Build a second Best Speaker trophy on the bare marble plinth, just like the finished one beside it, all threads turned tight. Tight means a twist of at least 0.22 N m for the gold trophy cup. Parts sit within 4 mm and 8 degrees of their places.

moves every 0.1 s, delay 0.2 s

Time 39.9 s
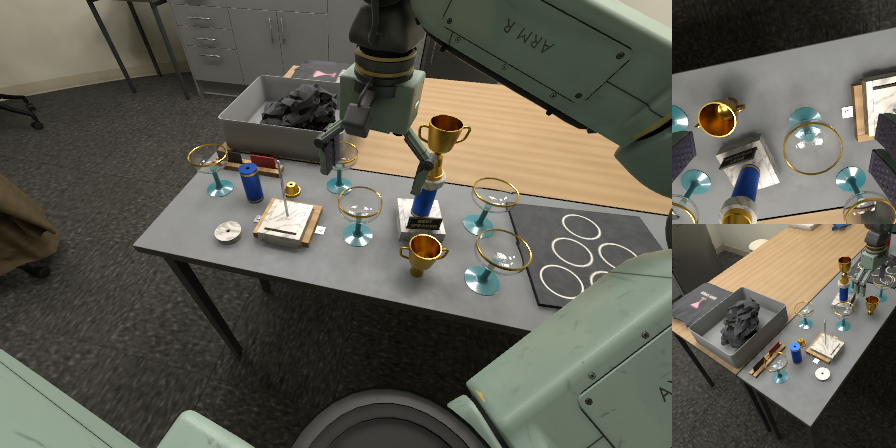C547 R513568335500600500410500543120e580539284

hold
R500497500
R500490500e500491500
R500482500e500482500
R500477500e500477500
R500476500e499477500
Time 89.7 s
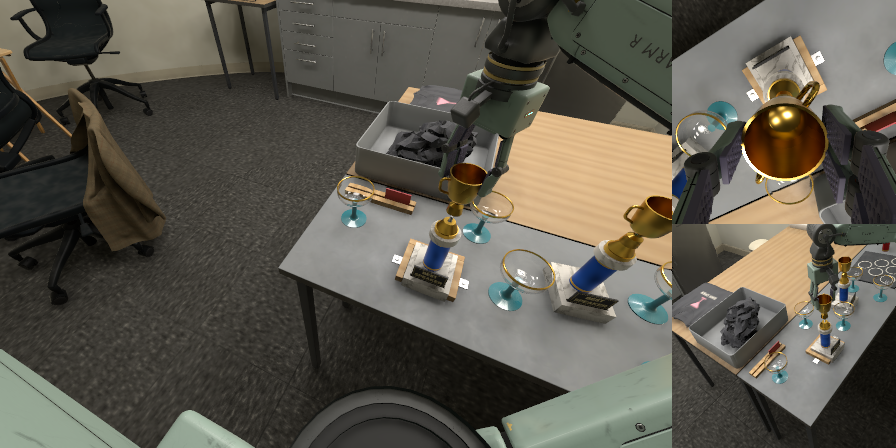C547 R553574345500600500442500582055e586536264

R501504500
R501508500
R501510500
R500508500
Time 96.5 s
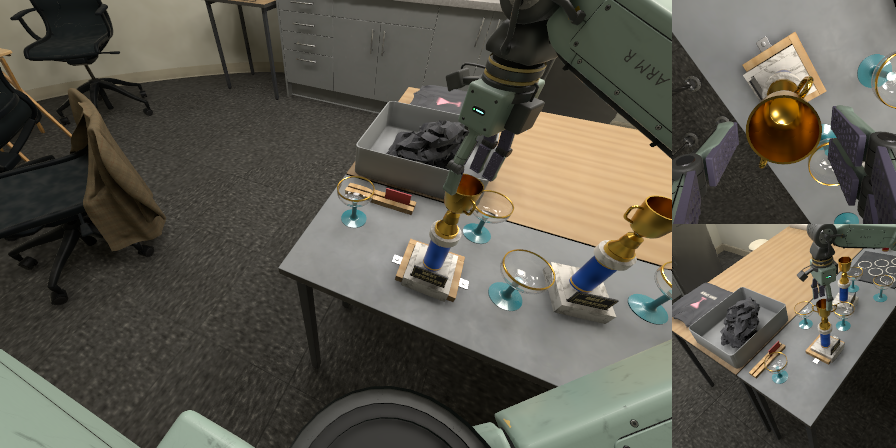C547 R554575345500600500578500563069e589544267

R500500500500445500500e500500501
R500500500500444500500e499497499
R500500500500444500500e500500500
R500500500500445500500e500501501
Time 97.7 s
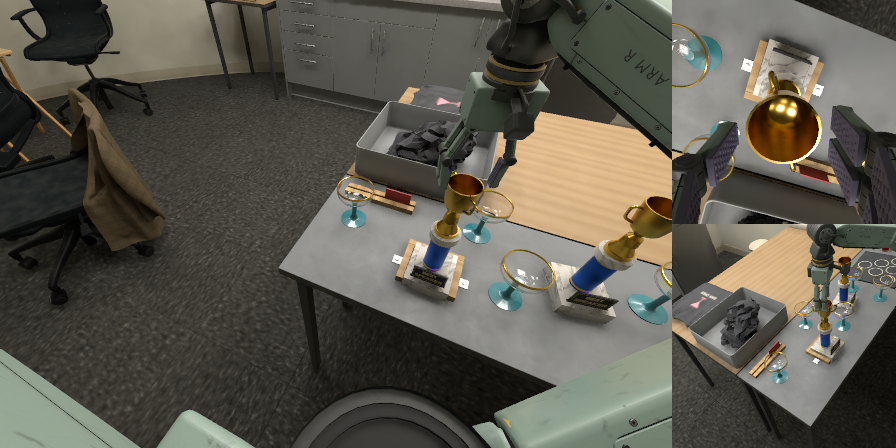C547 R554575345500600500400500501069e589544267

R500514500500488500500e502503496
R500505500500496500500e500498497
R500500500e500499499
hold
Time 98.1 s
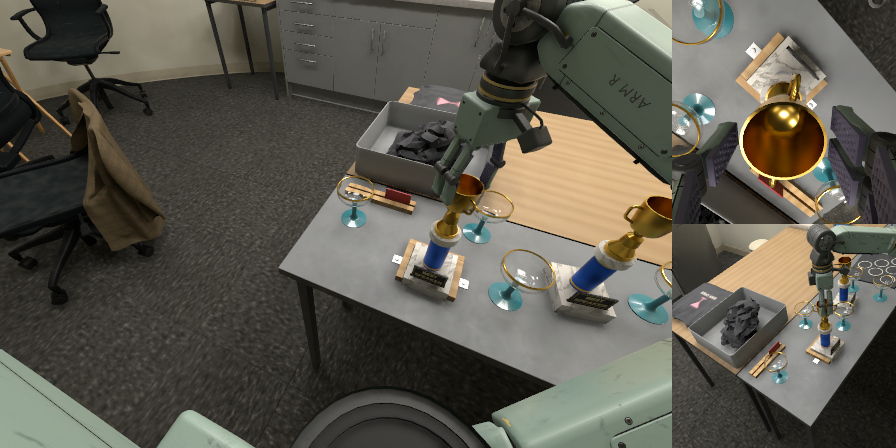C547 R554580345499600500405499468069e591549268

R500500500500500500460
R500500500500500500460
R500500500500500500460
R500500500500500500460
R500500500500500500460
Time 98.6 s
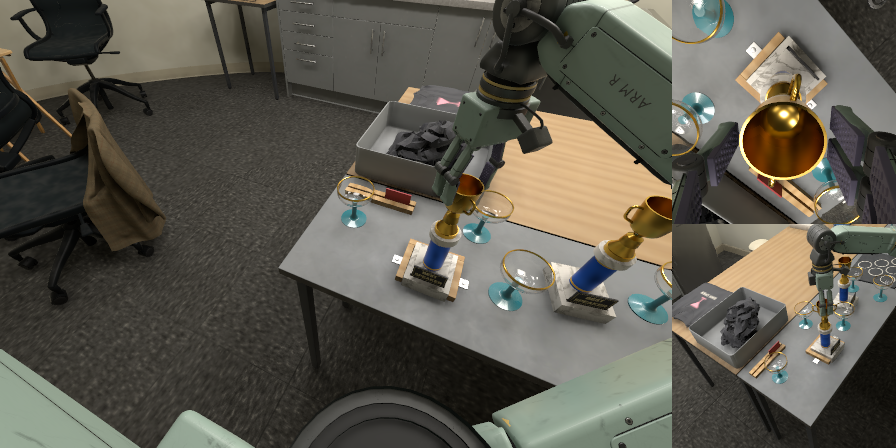C547 R554580345499600500405499467065e591549268

R500500499500500500490
R500500499500500500490
R500500500500500500490
R500500500500502500500
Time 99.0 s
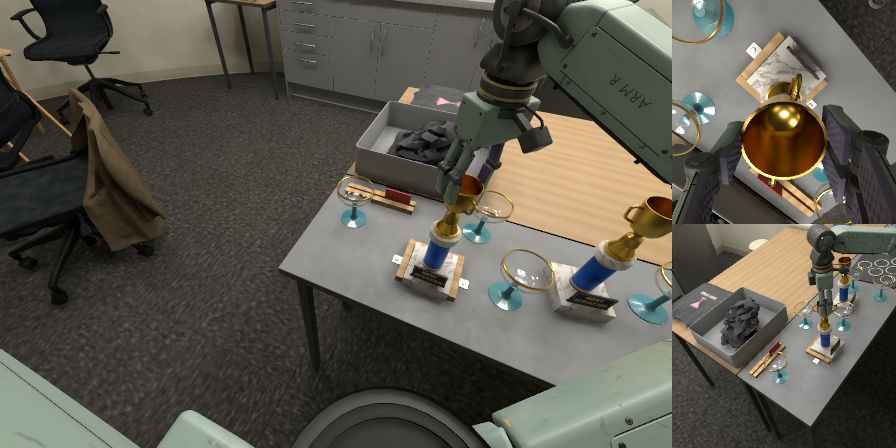C547 R554579345499600500405499467055e591549268

R500501500500508500500
R500501500500518500500
R500502499500534500500
R500502499500549500500
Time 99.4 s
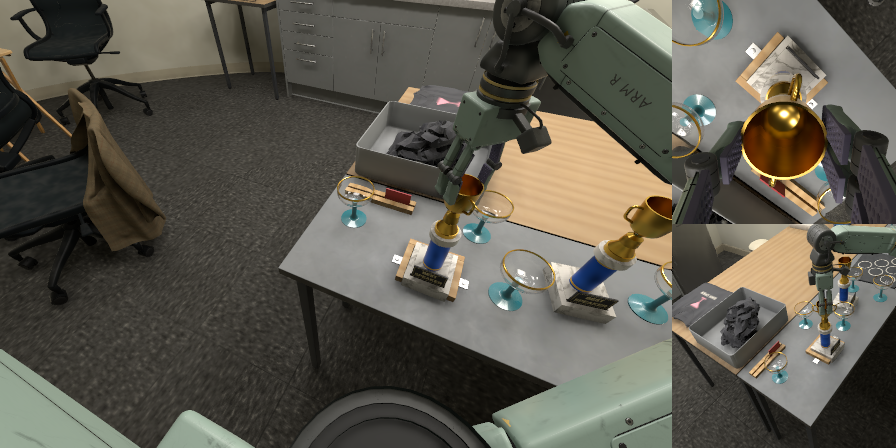C547 R554579345499600500404499472055e591548268

R500502500500555500500
R500502500500557500500e492476489
R500502500500557500500e494483493
R500502500500556500500e497492496
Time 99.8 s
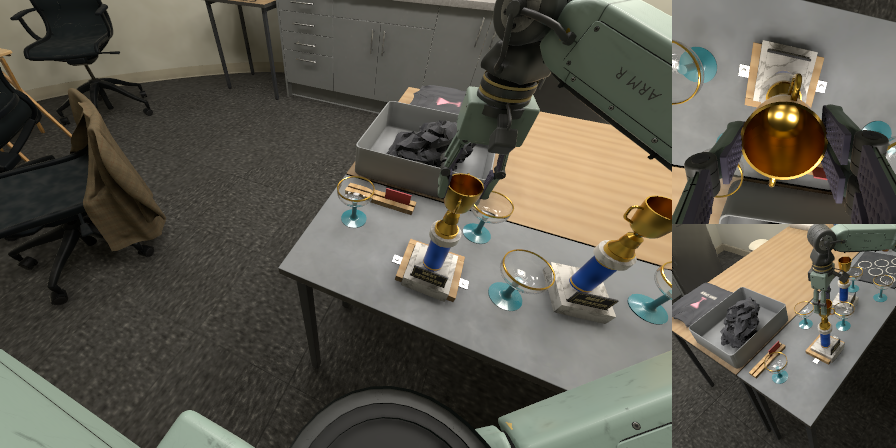C547 R554580345499600500406499534055e589542265

R500501500500556500500e500501500
R499501500499556500500e499498499
R499501500499558500500e500499500
R500501500500556500500e499498500
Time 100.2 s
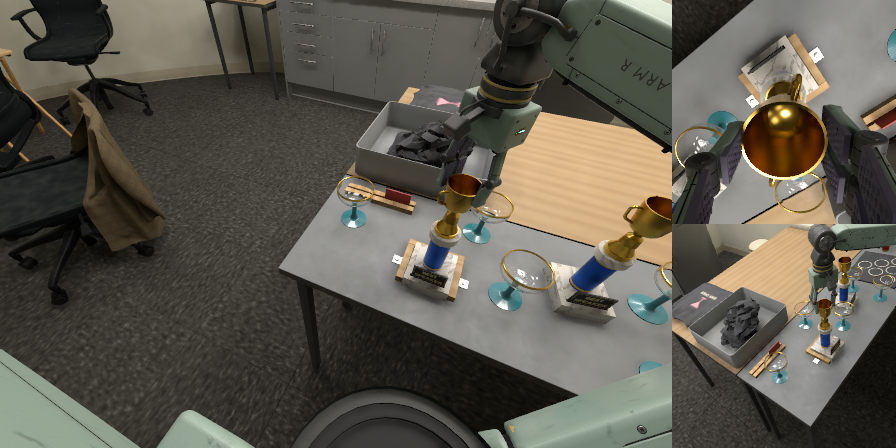C547 R554580345500600501461499592055e587538263

R500501500499556500500e500501501
R499501500499556500500e501503502
R499501500500556500500e500500501
R499501500500557500500e501502501
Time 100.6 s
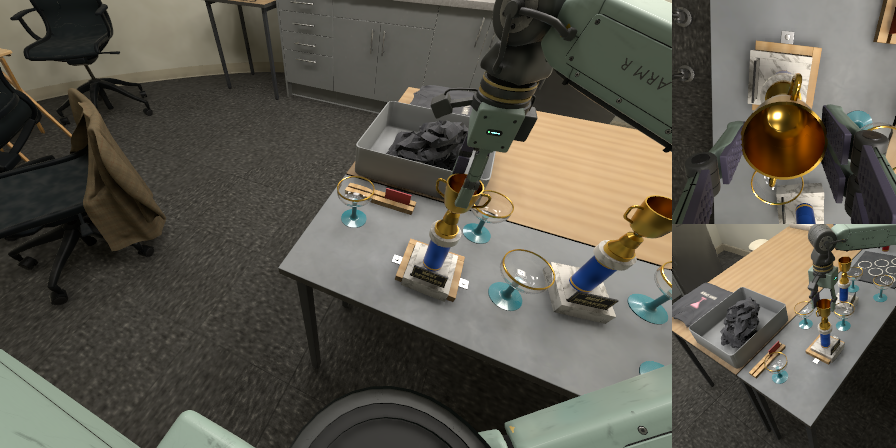C547 R554579345500600501543499590055e587537262

R500501500500557501500e500500501
R500501500500556501500e500501501
R500501500500557501500e501503501
R500501500500556501500e500500500
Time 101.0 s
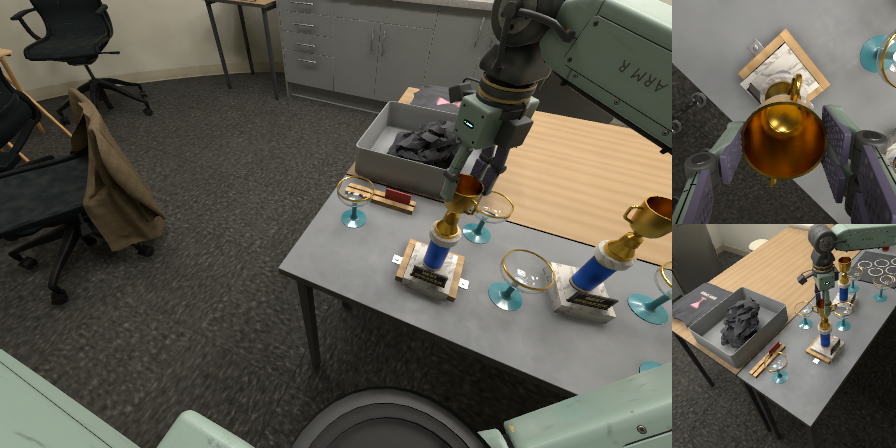C547 R554580345500600500595499530055e587537263

R500501500500556501500e500500500
R500501500500557501500e499498499
R500501500500557501500e501502500
R500501500500556500500e501501500
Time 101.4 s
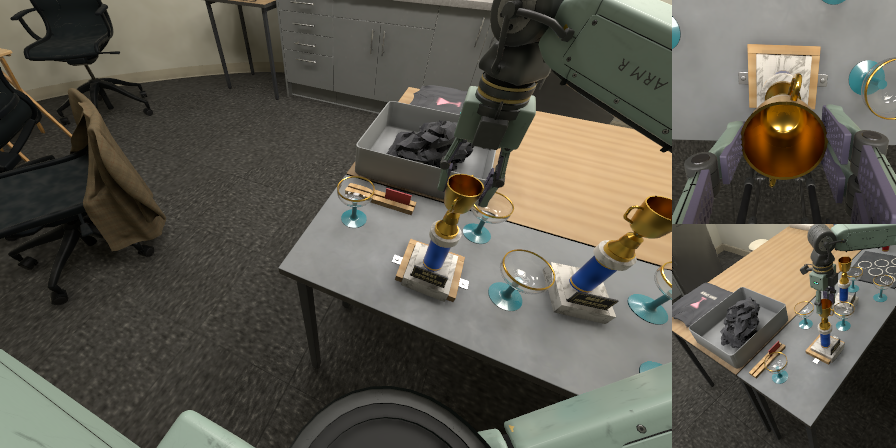C547 R554580345501600500587499450055e587537263

R500501500500558500500e501502500
R500501500501557500500e501503500
R500501500501556500500e500500499
R500501500500556500500e497493496
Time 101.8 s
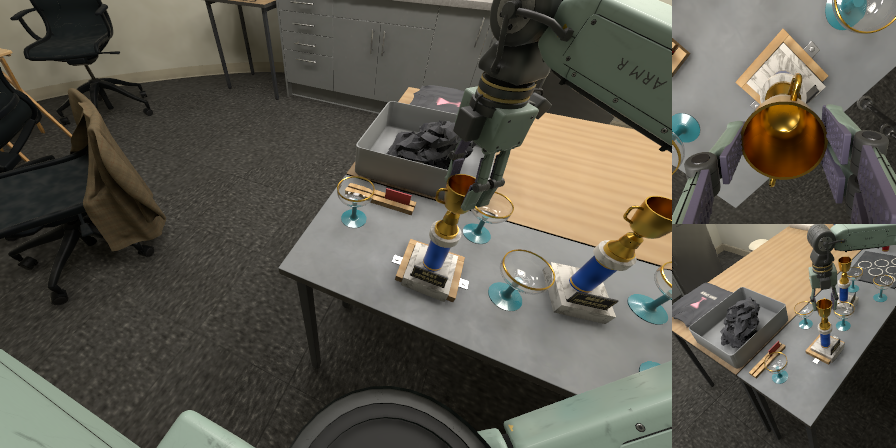C547 R554580345500600499521499402055e587537263

R500501500500556500500e498495497
R500501500500553500500
R500501500500533500500e497493496
hold
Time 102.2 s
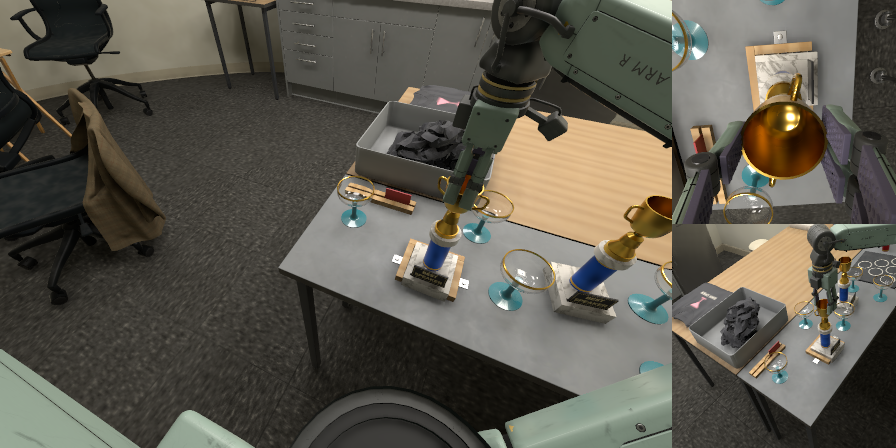C547 R554580345500600499442499419055e586535262

hold
hold
R500501500500500500514
hold
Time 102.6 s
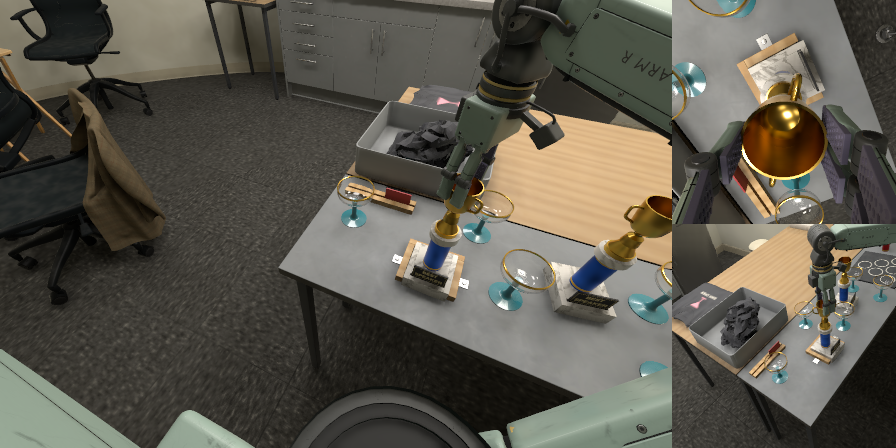C547 R554580345500600500421499439055e585533262

hold
hold
hold
hold
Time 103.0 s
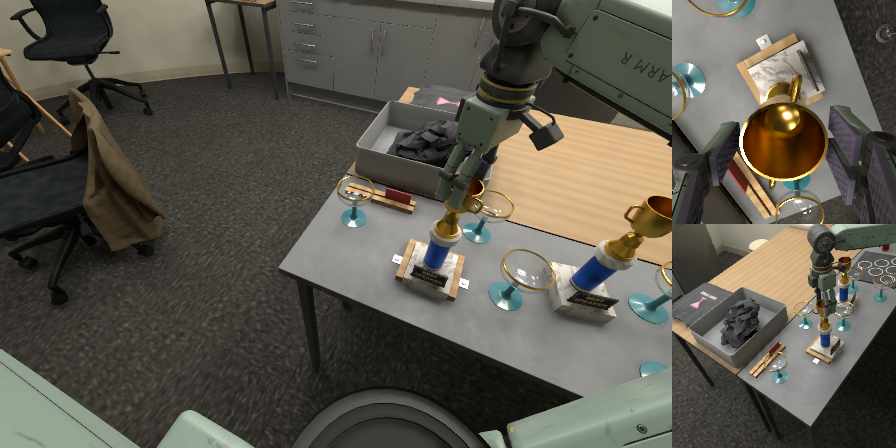C547 R554580345499600500420499439069e585533261

R500494500500495500500
R500485500500488500500
R500483500500475500500
R500490500500460500500
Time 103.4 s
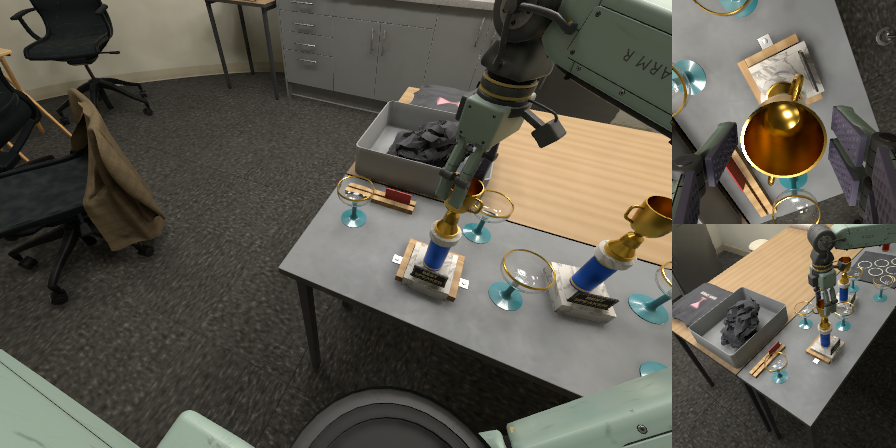C547 R554578345500600499424499435069e585533262

R500498500500450500500
R500501500501447500500e509523511
R500501500501447500500
R500500500500448500500e503510506
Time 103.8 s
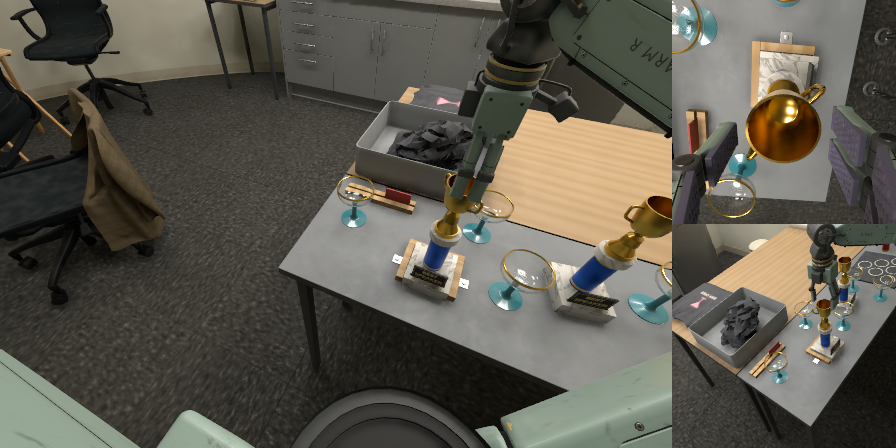C547 R554574345500600500474500403069e587538264

R500500500500446499500e501505504
R500500500500447499500e499498500
R500501500500447500500
R500500500500446500500e500500500
